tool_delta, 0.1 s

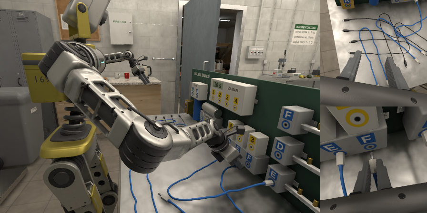R 295 380 528, 66 74 14, 21 0 -98, 12. L -88 159 1107, 57 81 -13, -22 0 -98, 46. Base. Camera 445, 0 29 96, 100 -1 0

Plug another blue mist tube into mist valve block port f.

R507499507499499499488 L500500500 B500500500
